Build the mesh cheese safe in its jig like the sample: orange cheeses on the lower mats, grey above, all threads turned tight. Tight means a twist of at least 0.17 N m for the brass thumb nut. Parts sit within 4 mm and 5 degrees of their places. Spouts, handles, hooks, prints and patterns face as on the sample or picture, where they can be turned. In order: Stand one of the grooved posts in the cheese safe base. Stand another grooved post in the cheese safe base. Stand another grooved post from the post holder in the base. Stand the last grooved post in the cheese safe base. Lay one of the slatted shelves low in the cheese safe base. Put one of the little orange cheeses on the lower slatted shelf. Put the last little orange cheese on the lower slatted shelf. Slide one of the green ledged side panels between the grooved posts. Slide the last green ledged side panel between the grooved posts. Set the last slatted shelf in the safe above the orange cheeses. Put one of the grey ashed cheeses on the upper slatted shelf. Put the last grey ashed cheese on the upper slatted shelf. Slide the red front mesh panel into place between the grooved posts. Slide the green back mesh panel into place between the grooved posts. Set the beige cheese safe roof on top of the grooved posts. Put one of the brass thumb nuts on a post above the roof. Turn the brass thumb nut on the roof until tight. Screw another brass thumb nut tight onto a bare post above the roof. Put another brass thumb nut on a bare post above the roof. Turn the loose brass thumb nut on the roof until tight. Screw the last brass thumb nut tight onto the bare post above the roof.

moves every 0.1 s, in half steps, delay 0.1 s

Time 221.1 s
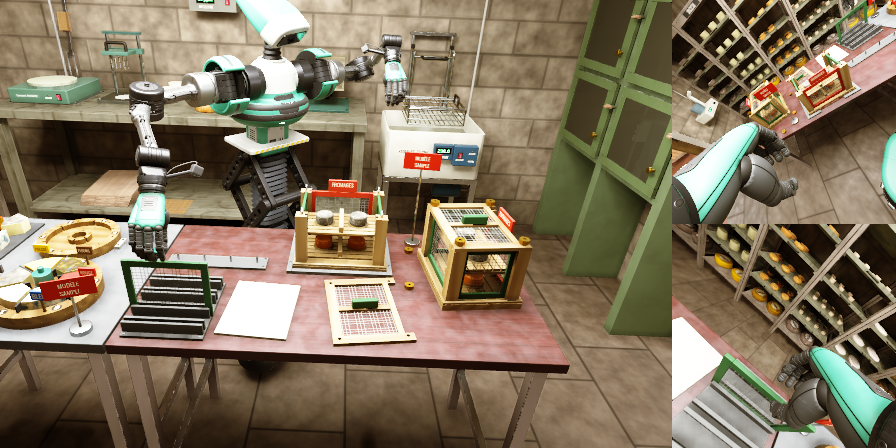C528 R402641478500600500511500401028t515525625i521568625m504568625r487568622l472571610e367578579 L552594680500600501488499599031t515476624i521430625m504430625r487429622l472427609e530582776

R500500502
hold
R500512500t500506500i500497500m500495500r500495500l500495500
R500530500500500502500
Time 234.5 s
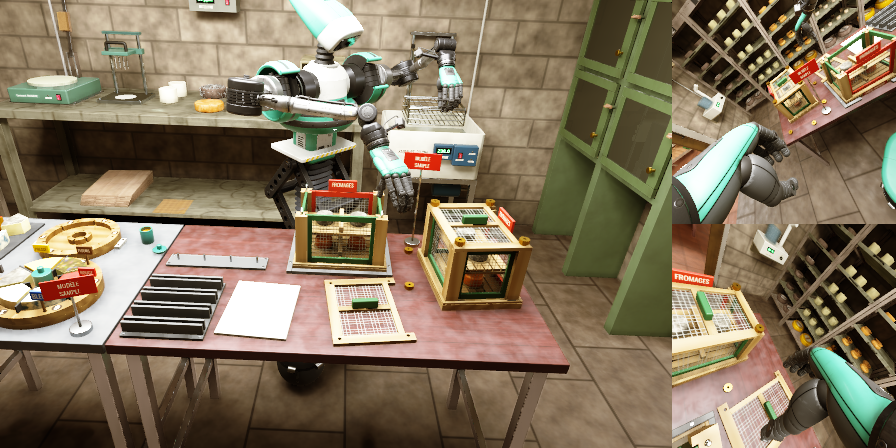C528 R549621514501600498560498420088t515495625i521598626m504598626r487599622l472598605e447567553 L607594663500600501487499599031t515476624i521430625m504430625r487429622l472427609e582583759

B537519501
B533517501
B528515501
B522512501
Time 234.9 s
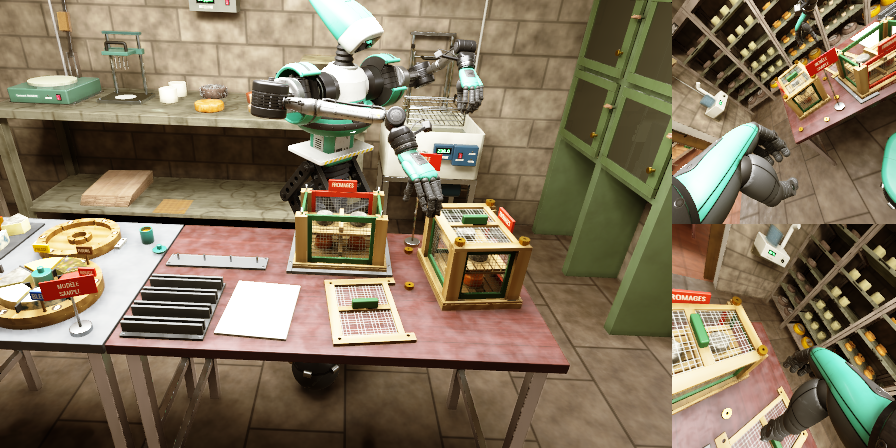C528 R562621510501600498561498420088t515495625i521598626m504598626r487599622l472598605e462567548 L619594659499600501487499599031t515476624i521430625m504430625r487429622l472427609e596583755

B517509500
B511506500
hold
hold
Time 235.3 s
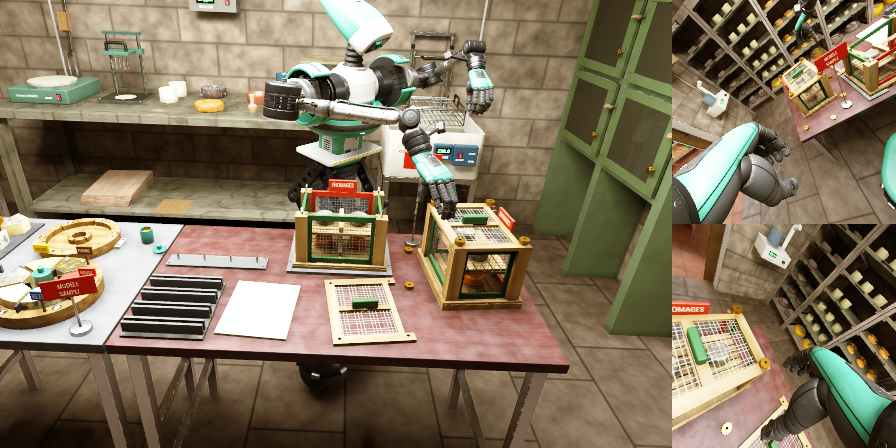C528 R567621509500600498561498421088t515495625i521598626m504598626r487599622l472598605e468567546 L625594658499600501487499599031t515476624i521430625m504430625r487429622l472427609e601583753

hold
hold
hold
hold
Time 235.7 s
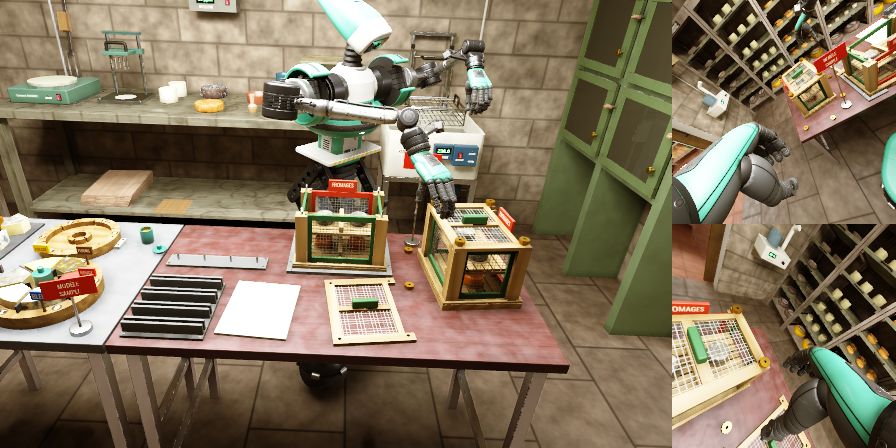C528 R567621509501600498561498421088t515495625i521598626m504598626r487599622l472598605e467567546 L624594658500600501487499599031t515476624i521430625m504430625r487429622l472427609e601583753

hold
hold
hold
R494504499500496500500
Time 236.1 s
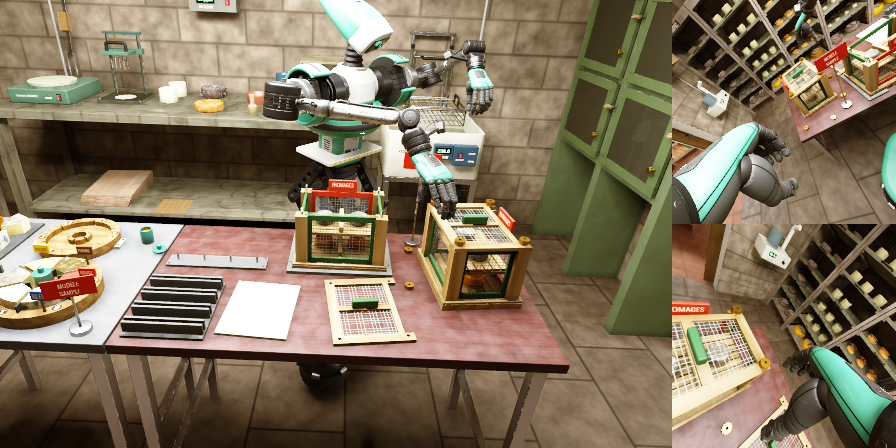C528 R567621509501600498561498421088t515495625i521598626m504598626r487599622l472598605e467567546 L624594658500600501487499599031t515476624i521430625m504430625r487429622l472427609e601583753

R489514496500492500500
R480528490500486500500
R469540486500480500500
R458552481500472500500
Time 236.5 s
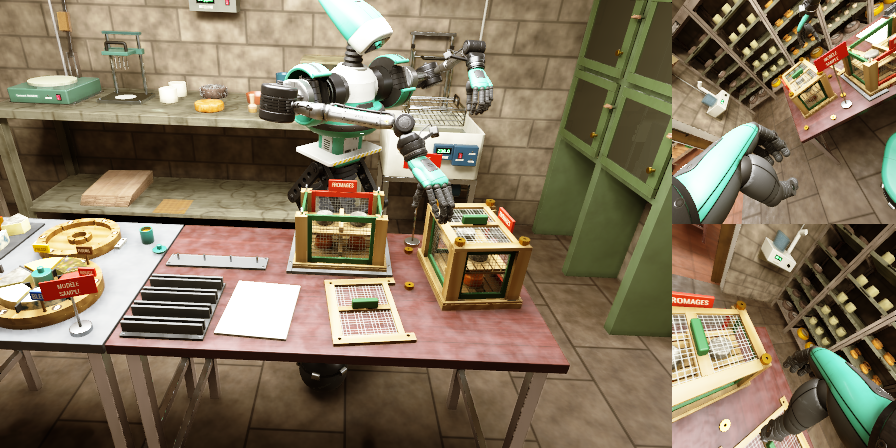C528 R563626507501600498568498426088t515495625i521598626m504598626r487599622l472598605e463570547 L624594658500600501487499599031t515476624i521430625m504430625r487429622l472427609e601583753

R451562479502466500500
R447566475502462500500
R447568475500462500500
R447568475500462500500
